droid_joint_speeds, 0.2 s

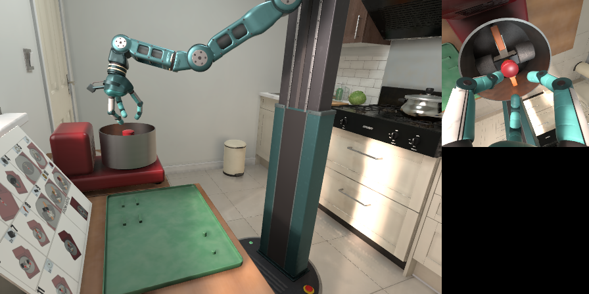R joints 33 48 55 21 -91 121, 534 -293 241, -25 -13 -96, -84 -46 28, 49, tips 0 -33 152, 29 17 153, -29 17 153. Torso joints 798. Base. Camera 823 665 445, -58 -76 -31, -80 60 4

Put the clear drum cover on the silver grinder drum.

[0.00, 0.00, 0.00, 0.00, 0.00, 0.00, 0.66, 0.000, 0.000, 0.000, 0.000, 0.000, 0.000, 0.000, 0.000, 0.000, 0.000, 0.000, 0.000, -0.07]
